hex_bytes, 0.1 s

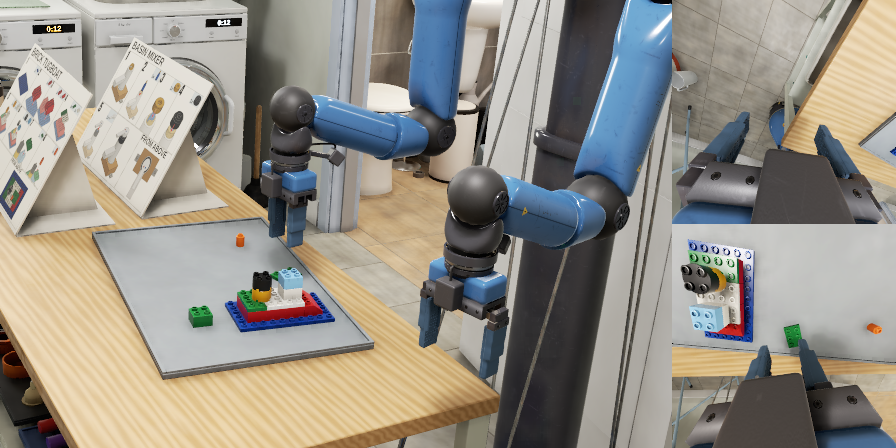R -38 706 1676, 0 100 -1, -63 1 78, 41. L 209 677 1244, 0 100 0, -70 0 72, 94. Base. Camera 808, 3 38 93, 100 -7 0

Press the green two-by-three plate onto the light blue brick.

7D58348A98067FF7D8919800800800800800800000800800800
